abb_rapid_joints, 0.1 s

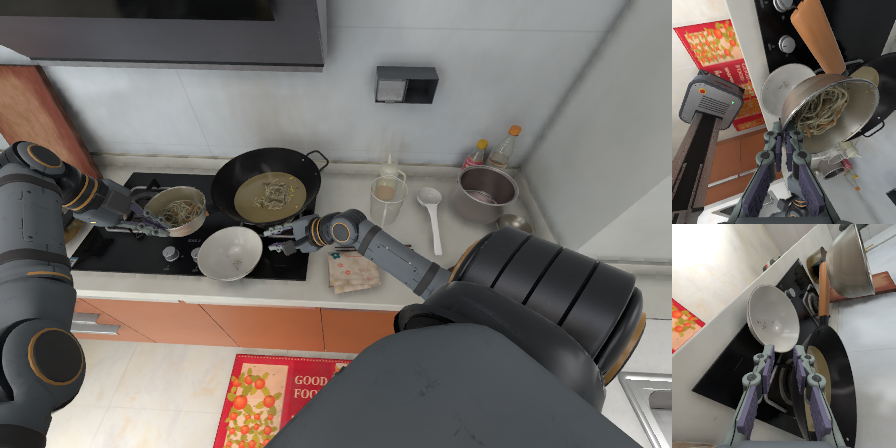R joints -14 28 112 54 -43 89, 523 -214 982, 72 44 -54, 66 -20 72, 26. L joints 66 -14 31 19 -96 -128, 647 -19 1078, -8 -40 -91, 61 -75 27, 2. Torso joints 843. Camera 111 -52 1570, 46 -42 -79, -67 -74 0
T_ROB_R: MoveAbsJ [-14.2,27.9,111.9,53.7,-42.5,89.2], vmax, fine, tool0;
T_ROB_R: g_MoveTo 25.6;
T_ROB_L: MoveAbsJ [66.3,-14.0,30.6,18.6,-96.5,-128.4], vmax, fine, tool0;
T_ROB_L: g_MoveTo 2.5;
Set_torso [843.0];

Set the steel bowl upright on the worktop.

T_ROB_R: MoveAbsJ [-1.6,20.1,110.1,46.1,-61.8,82.2], vmax, fine, tool0;
T_ROB_L: MoveAbsJ [65.9,-14.0,31.4,18.8,-96.7,-128.4], vmax, fine, tool0;
T_ROB_L: g_MoveTo 0.0;
